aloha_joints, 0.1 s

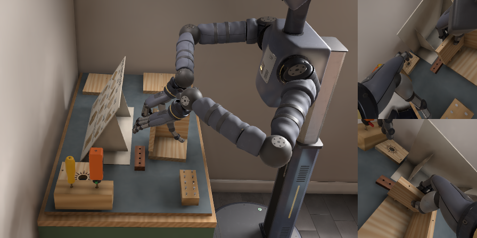R joints 82 9 -97 93 43 -80 93, 554 60 149, 3 2 -100, 100 -3 3, 13, tips 15 31 124, 21 59 125, 4 59 125, -12 57 121, -28 56 109. L joints 60 61 -59 112 65 -65 23, 541 241 208, 0 0 -100, -91 42 0, 96, tips 15 36 106, 22 -130 107, 4 -130 108, -12 -131 104, -31 -125 83. Torso joints 801. Base. Camera 641 1447 1093, -11 -83 -55, -99 8 8
[1.044, 1.070, -1.022, 1.959, 1.130, -1.131, 0.403, 1.00, 0.015, 0.036, 0.106, 0.022, -0.130, 0.107, 0.004, -0.130, 0.108, -0.012, -0.131, 0.104, -0.031, -0.125, 0.083, 1.435, 0.166, -1.700, 1.624, 0.745, -1.399, 1.624, 0.13, 0.015, 0.031, 0.124, 0.021, 0.059, 0.125, 0.004, 0.059, 0.125, -0.012, 0.057, 0.121, -0.028, 0.056, 0.109, 0.801, 0.000, 0.000, 0.000]

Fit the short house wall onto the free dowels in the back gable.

[1.044, 1.070, -1.022, 1.959, 1.130, -1.131, 0.403, 1.00, 0.015, 0.036, 0.107, 0.022, -0.130, 0.107, 0.004, -0.130, 0.109, -0.012, -0.131, 0.105, -0.031, -0.125, 0.084, 1.434, 0.165, -1.692, 1.612, 0.767, -1.408, 1.619, 0.00, 0.014, 0.055, 0.116, 0.020, 0.046, 0.120, 0.004, 0.053, 0.122, -0.012, 0.054, 0.120, -0.028, 0.055, 0.109, 0.801, 0.000, 0.000, 0.000]
